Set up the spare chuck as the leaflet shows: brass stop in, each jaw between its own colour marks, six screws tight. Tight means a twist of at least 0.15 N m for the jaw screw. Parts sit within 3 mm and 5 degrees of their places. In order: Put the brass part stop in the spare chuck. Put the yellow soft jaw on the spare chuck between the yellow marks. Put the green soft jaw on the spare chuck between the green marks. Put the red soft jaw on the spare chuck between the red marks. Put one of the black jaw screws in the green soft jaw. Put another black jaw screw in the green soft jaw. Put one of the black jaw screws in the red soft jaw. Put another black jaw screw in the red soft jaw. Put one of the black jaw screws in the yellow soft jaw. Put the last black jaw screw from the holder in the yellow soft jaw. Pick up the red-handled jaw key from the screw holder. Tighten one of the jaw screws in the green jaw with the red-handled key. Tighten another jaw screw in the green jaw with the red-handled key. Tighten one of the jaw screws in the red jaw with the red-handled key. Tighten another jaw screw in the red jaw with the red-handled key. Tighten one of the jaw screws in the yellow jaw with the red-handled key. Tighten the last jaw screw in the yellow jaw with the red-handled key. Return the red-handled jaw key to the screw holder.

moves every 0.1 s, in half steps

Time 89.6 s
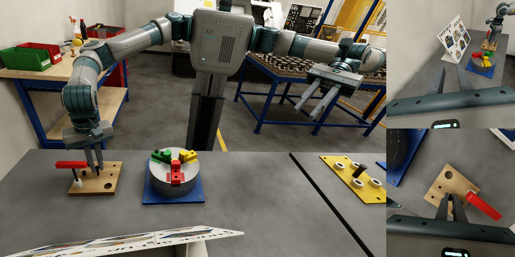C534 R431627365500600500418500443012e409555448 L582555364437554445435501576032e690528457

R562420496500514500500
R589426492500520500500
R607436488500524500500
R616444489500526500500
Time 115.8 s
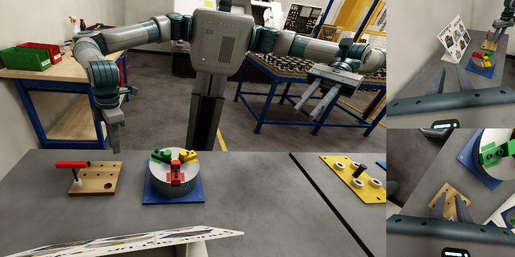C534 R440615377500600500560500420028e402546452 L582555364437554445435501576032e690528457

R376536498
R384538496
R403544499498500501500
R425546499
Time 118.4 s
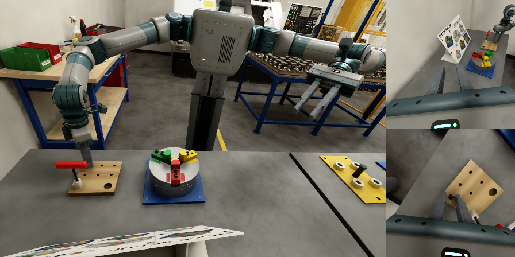C534 R417634377500600500560499420028e397553459 L582555364437554445435501576032e690528457

R501498502
hold
R501498502500500500472
hold
hold
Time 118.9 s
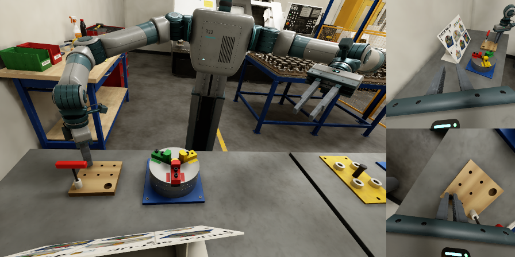C534 R417634377500600500560499420012e398553459 L582555364437554445435501576032e690528457

hold
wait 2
R499474503
R502450504
R516422506
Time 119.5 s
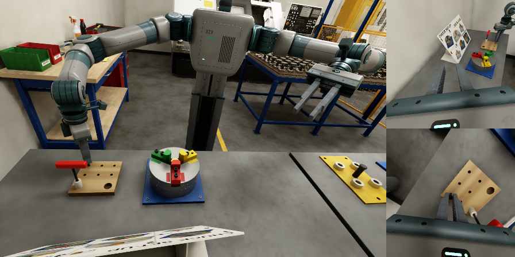C534 R417629377500600499560499420012e397552460 L582555364437554445435501576032e690528457

R535410515
R564408524
R588414532
R605422537
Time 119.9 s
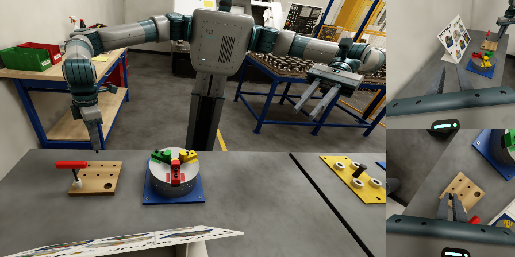C534 R425616380500600499560499420012e395546460 L582555364437554445435501576032e690528457

R615430540
R620436540
R623442538
R628448534
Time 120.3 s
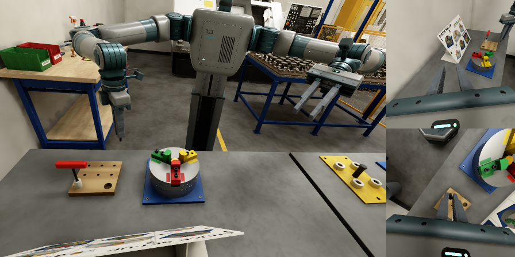C534 R445605386500600499560499420012e397543457 L582555364437554445435501576032e690528457

R631452526
R634460518
R635466511
R637474501
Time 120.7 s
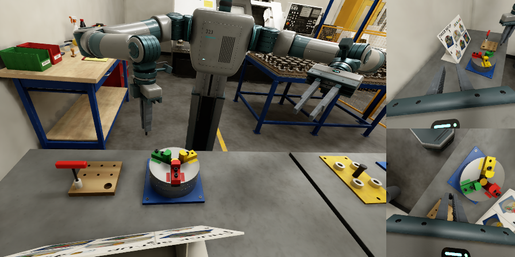C534 R468597389500600499559500420012e406542447 L582555364437554445435501576032e690528457

R636482495
R636492486
R635498482
R631508479
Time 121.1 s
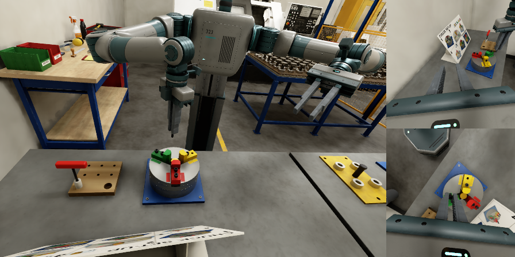C534 R495596386500600500559500420012e423542434 L583555364437554445435501576032e690528457

R621520480
R596536484
R566548490
R533548496
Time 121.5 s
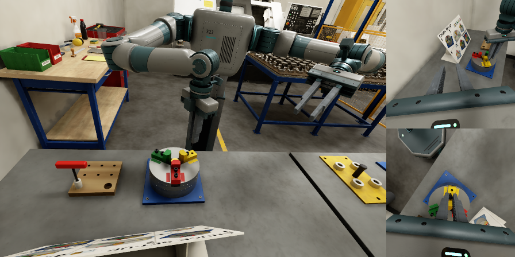C534 R511602383500600500560500420012e438544427 L583555364437554445435500576032e690528457

R512542501
R501526502
hold
hold
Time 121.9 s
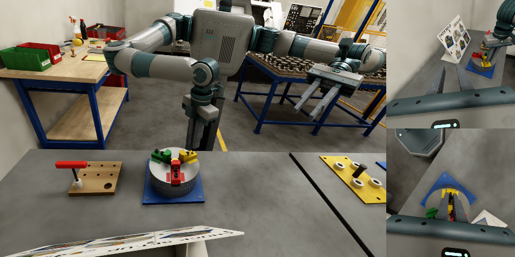C534 R512607383500600500560500420012e439548427 L582555364437554445435501576032e689528457

hold
hold
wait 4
R495498504
hold
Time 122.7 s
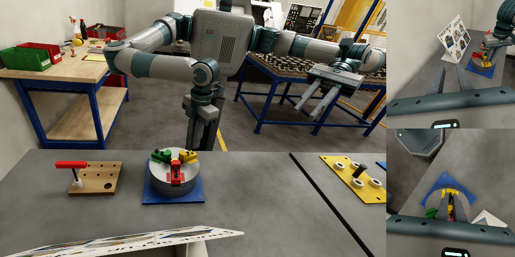C534 R512607383500600500560500420012e439548427 L583555364437554445435500576032e690528457

hold
hold
hold
R498504501
R498510501
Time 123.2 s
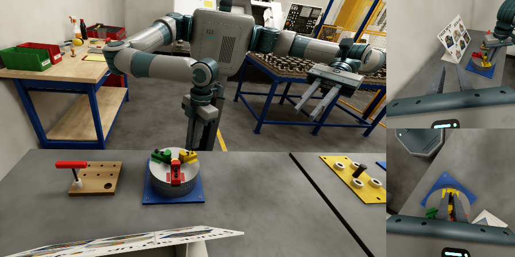C534 R512607383500600500560500420012e439548427 L583555364437554445435500576032e690528457

R498516501
R499520503
R499524503
R499526503
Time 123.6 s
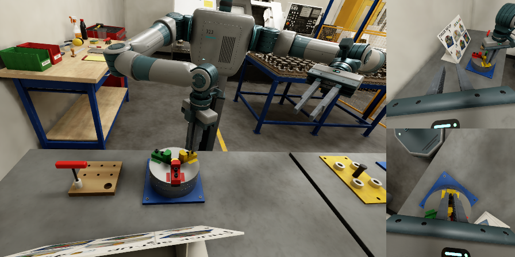C534 R512611383500600500560500420012e439550428 L583555364437554445435500576032e690528457

R499522503
R497516503
R497508503
hold
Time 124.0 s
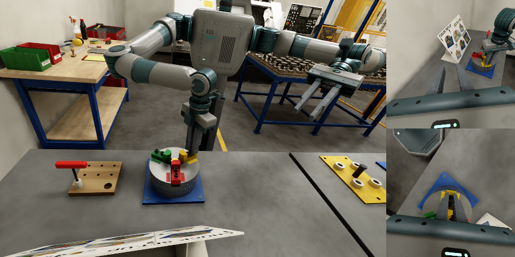C534 R512614383500600500560499420012e439551428 L583555364437554445435500576032e690528457

hold
R497500503500500500516
hold
hold
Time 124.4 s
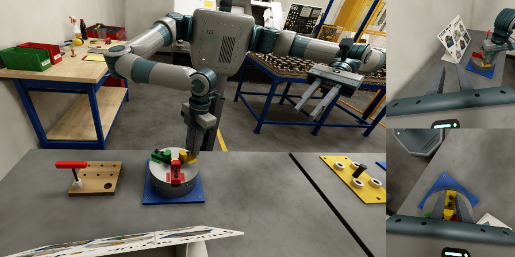C534 R512614383500600500560499420028e439552428 L583555364437554445435500576032e690528457

hold
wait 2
R499474503500500500514
R494450501
R472430493499502498500
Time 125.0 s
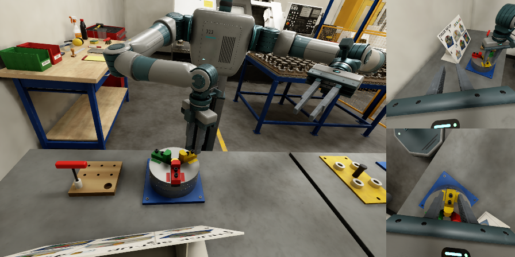C534 R511610383500600500560499420042e439550428 L583555364437554445435500576032e690528457

R442430485500506500500
R409442474500512500500
R386460467500518500500
R372474462500522500500
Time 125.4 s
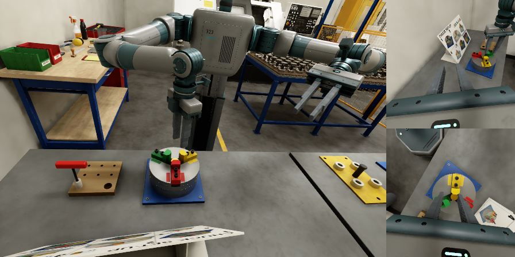C534 R496600378501600499553499415042e431544430 L583555364437554445435500576032e690528457

R370484461500524500500
R369488459500524500500
R367492460500524500500
R367492460500524500500
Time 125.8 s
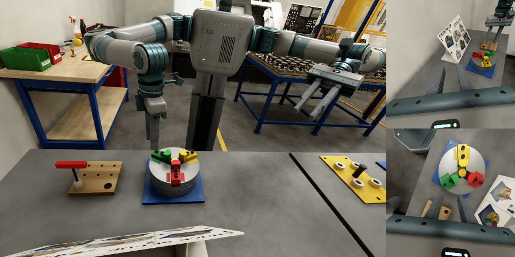C534 R476599371501600500542499409042e420541436 L583555364437554445435500576032e690528457

R367492460500522500500
R367492460499522503500
R367494460499524503500
R368496462499524503500
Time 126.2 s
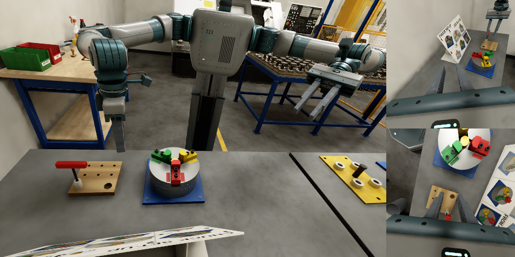C534 R451598363501600500528500404042e414539440 L582555364437554445435501576032e690528457

R368498462498524501500
R372502460498522501500
R377508462498520501500
R395518467499516503500
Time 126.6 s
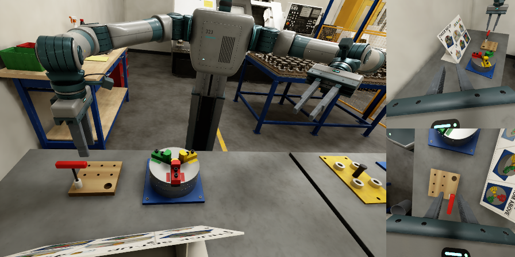C534 R429599356501600500515500401042e413537440 L582555364437554445435501576032e690528457

R413526474499512503500
R444532484
R468532493
R488524499
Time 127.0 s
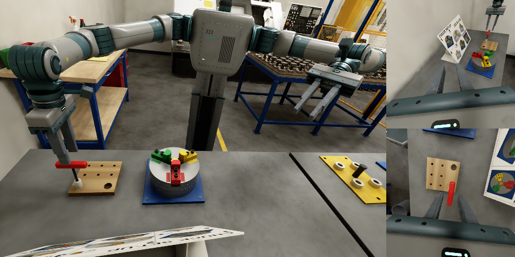C534 R419604353501600500511500401042e415538439 L582555364437554445435501576032e690528457

hold
hold
R501498502
hold
hold
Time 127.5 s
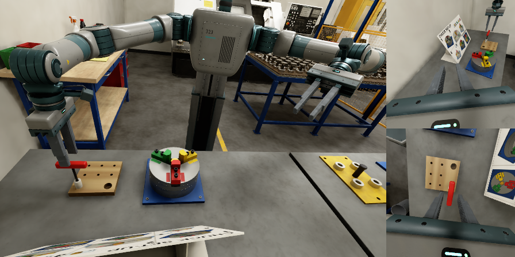C534 R419605353500600500511500401042e415539439 L582555364437554445435501576032e690528457

hold
hold
R502498504
hold
R502498504
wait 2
R500512504
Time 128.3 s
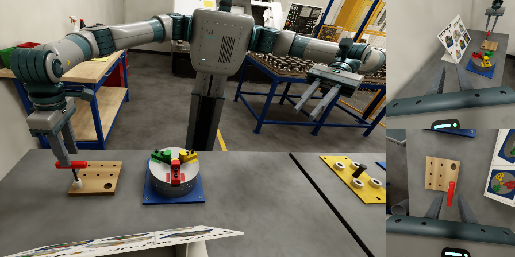C534 R419605353500600500511500401042e415539439 L582555364437554445435501576032e690528457

R500528504
R500540504
R499542503
R499534503
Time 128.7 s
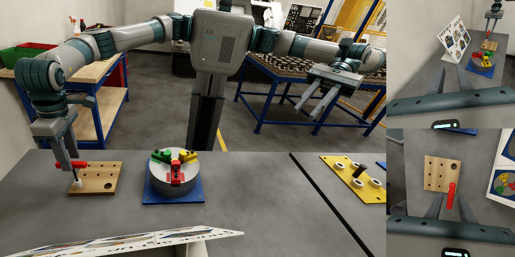C534 R419611353500600500511500401042e416542439 L582555364437554445435501576032e690528457

R499524503
R500514504
hold
hold
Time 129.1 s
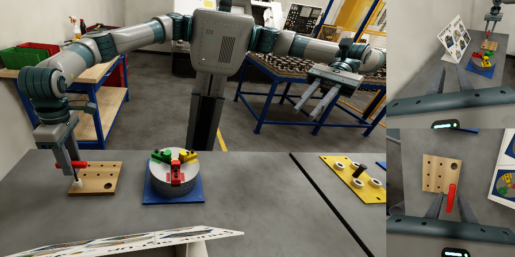C534 R419615353500600500511500401042e416543439 L582555364437554445435501576032e690528457

hold
R499498503500500500460
R499498503500500500460
R501498502500500500478
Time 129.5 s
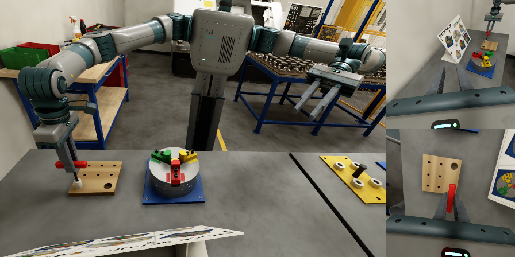C534 R419615353500600500511500401017e416543439 L582555364437554445435501576032e690528457

hold
hold
hold
R500476504
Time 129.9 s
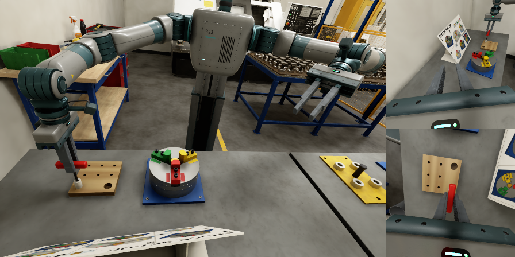C534 R419615353500600500511500401017e417543439 L582555364437554445435501576032e690528457

R500452504
R499426503
R503416505499498498500
R516410510499486498500
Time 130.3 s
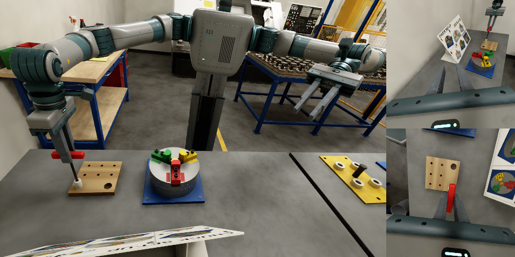C534 R419603353500600500512500401017e415538439 L582555364437554445435501576032e690528457

R535414519500470500500
R563422532500438500500
R587436541502408499500
R604448549502388499500
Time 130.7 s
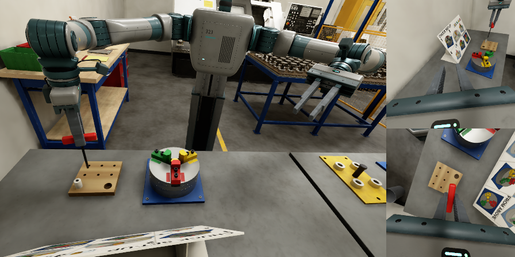C534 R428591357500600499541499409017e411533441 L582555364437554445435501576032e690528457

R610456553502382499500
R613462554502380499500
R614466556502378499500
R615470555502378499500
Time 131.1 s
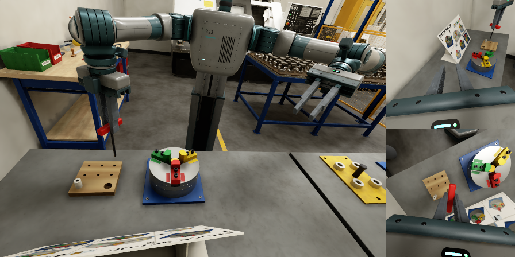C534 R450584367500600499594500466017e410531442 L582555364437554445435500576032e690528457

R617472554502378499500
R615478553502380499500
R609484551502386499500
R599496547502406499500
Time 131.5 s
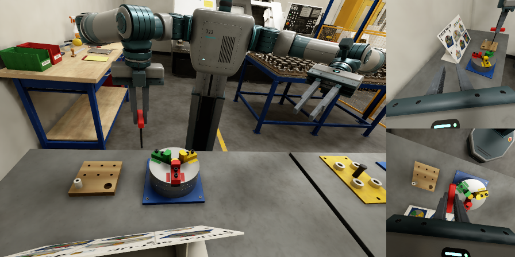C534 R469581375500600500594500535017e414529439 L582555364437554445435500576032e690528457

R582506539501430497500
R555518528499458498500
R532524516499478498500
R512520508
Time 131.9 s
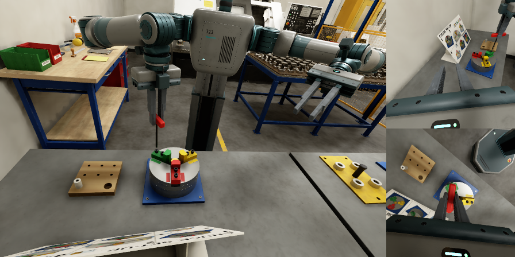C534 R479584379500600500582500557017e417531437 L583555364437554445435500576032e690528457

R502512504
R497504503
R497500503
hold
hold
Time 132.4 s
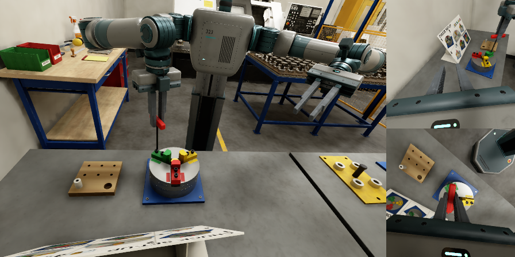C534 R479585379500600500582500558017e417532437 L583555364437554445435500576032e690528457

hold
hold
R496498502
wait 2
R497502503
R496506502
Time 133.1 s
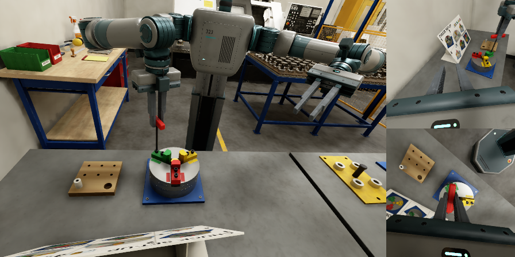C534 R479585379500600500582500558017e417532437 L583555364437554445435500576032e690528457

R496510502
R499512503
R499510503
hold
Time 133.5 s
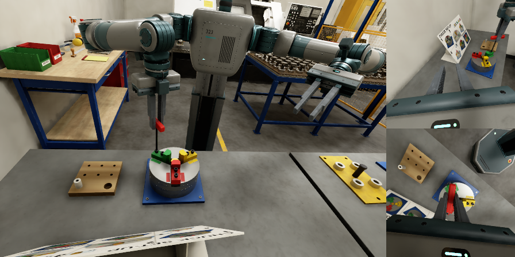C534 R479587379500600500582500558017e417533437 L583555364437554445435500576032e690528457

hold
hold
R499498503500544500500
R499498503500588500500
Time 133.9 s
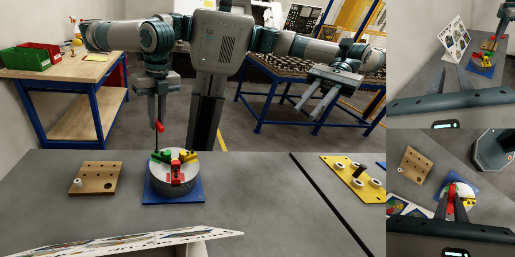C534 R479587379500600500588500547017e417533437 L583555364437554445435500576032e690528457

R499498503500620500500
R499498503500628500500
R499498503500630500500
R499498503500630500500
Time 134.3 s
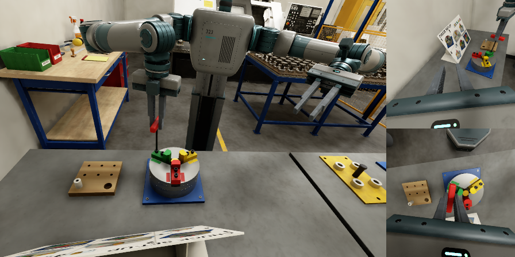C534 R479588379500600500598500483017e417534437 L583555364437554445435500576032e690528457

R499498503500630500500
R499498503500630500500
R499498503500632500500
R499498503500632500500e503486497
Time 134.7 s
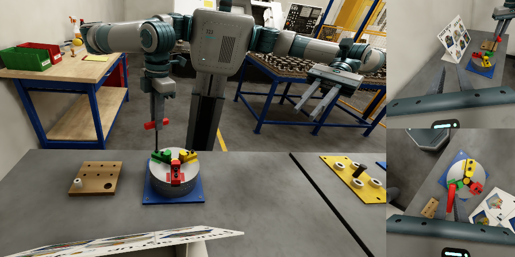C534 R479588379500600500549500413017e418535437 L583555364437554445435500576032e690528457

R499498503500632500500
R499498503500630500500
R499498503498630501500e502498499
R499498503500630500500
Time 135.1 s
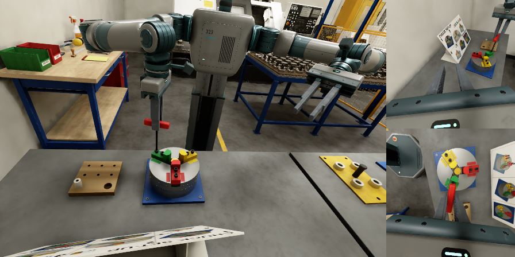C534 R479588379500600500474500403017e417534437 L583555364437554445435501576032e690528457

R498498501500632500500
R498498501500632500500
R498498501500632500500
R499498503498630501500
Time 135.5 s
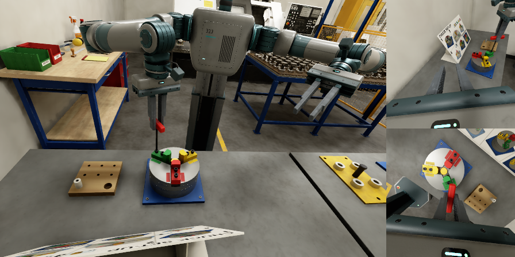C534 R479588379500600501413501450017e418534437 L583555364437554445435501576032e690528457

R499498503498630501500
R497498503498630501500
R496498502500632500500e505500496
R496498502500632500500
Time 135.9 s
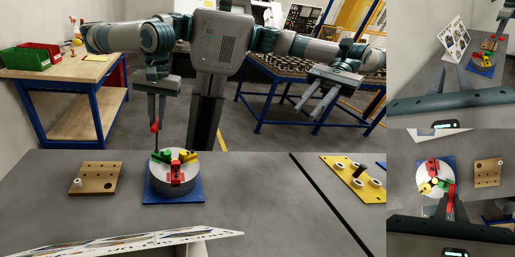C534 R479588379500600500403500526017e418535437 L583555364437554445435500576032e690528457

R496498502500632500500
R497498503498630501500
R497498503499630503500
R499498503499632503500e505484496
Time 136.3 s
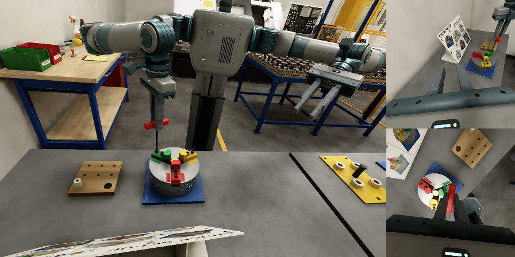C534 R479588379500600500449500586017e418536437 L583555364437554445435500576032e690529457

R498498501500632500500
R496498502500624500500e503482497
R496490502500588500500
R497482503498538501500
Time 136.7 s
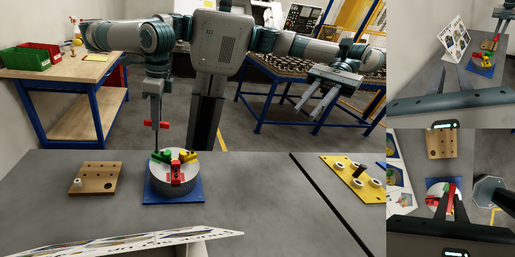C534 R479588379500600500512499599017e417533437 L583555364437554445435500576032e690528457

R499480503498470501500
R499484503498414501500
R499494503500378500500
R499498503500366500500
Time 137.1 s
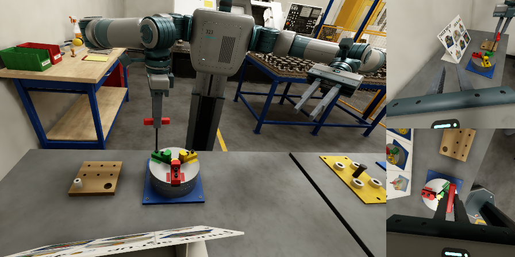C534 R479585379500600500465500594017e417532437 L583555364437554445435501576032e690528457

R499500503500364500500
R499500503500364500500
R499498503500362500500
R499498503500362500500
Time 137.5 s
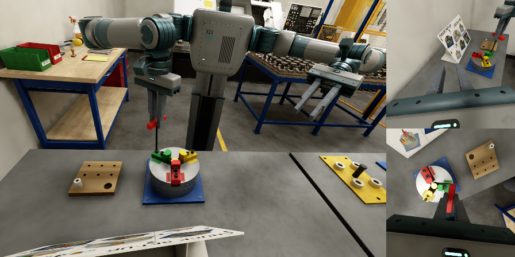C534 R479585379500600500408500538017e417531437 L582555364437554445435500576032e690528457

R499498503500362500500
R499498503499362498500
R499498503499362498500
R497498503500362500500
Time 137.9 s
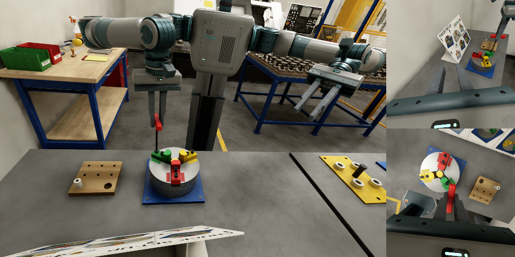C534 R479586379500600500409500458017e417531437 L583555364437554445435500576032e690528457

R498498505500362500500
R497498503500362500500
R499498503500362500500
R499498503500362500500
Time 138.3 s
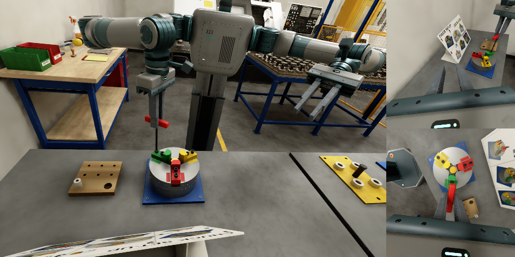C534 R479586379500600500469500405017e417531437 L583555364437554445435500576032e690528457

R499498503500362500500
R497498503500362500500
R497498503500362500500
R497498503500364500500e505492496
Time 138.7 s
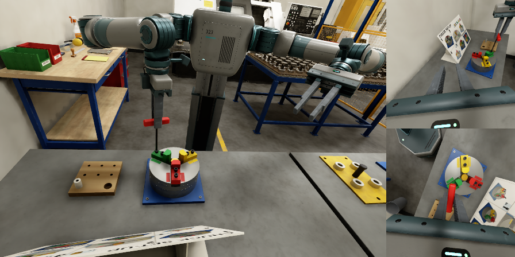C534 R479586379500600500540500408017e417531437 L583555364437554445435500576032e690528457

R497498503500362500500
R497498503500362500500
R499498503500362500500
R499498503500362500500
